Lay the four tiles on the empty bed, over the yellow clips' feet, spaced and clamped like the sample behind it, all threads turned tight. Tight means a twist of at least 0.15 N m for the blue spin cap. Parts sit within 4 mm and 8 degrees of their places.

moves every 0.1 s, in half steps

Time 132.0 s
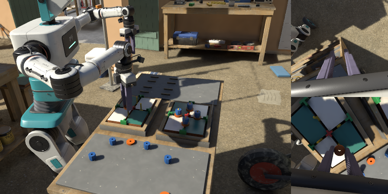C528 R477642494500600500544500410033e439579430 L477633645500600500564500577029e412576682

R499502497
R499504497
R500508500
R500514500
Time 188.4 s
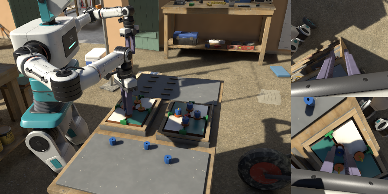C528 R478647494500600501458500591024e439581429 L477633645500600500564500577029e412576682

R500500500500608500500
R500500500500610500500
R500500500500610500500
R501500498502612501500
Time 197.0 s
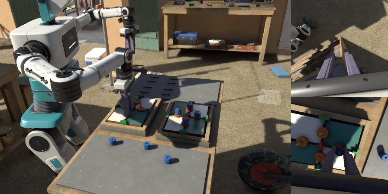C528 R477648494500600501464501407024e439582429 L476633645500600500564500577029e412576682

R500500500500596500500e500498500
R500500500500574500500
R501500498502550501500
R501500498502540501500
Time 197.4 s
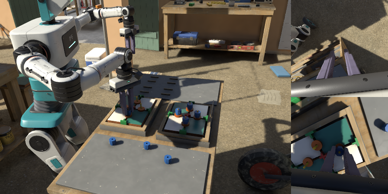C528 R478648494500600500420500441024e439581429 L477633645500600500564500577029e412576682

R501502498500536500500
R501502498500522500500
hold
hold
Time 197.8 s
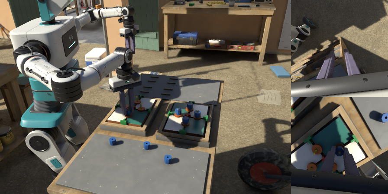C528 R478648494500600500411500454024e439582429 L476633645500600500564500577029e412576682

R501500498500516500500
R501500498502526501500
R501500498503520499500
hold
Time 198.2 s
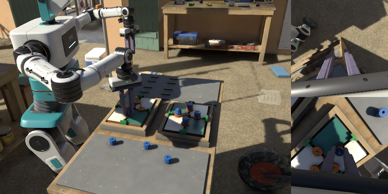C528 R478648494500600501406500465024e439582429 L476633645500600500564500577029e412576682

hold
R501500498500502500512
hold
hold
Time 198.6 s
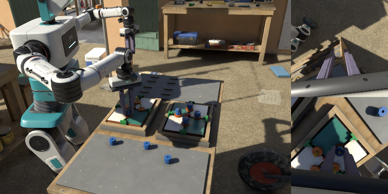C528 R478648494500600500406500466035e439582429 L477633645500600500564500577029e412576682

hold
R499498502
R499480502
R501464498500498500500
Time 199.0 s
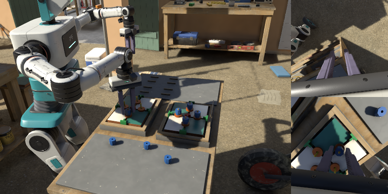C528 R478647494500600501406500466036e439581429 L477633645500600500564500577029e412576682

R505464487500486500500
R512474472500468500503
R518482453500446500500
R526488436500428500500e474490478 Le498500499
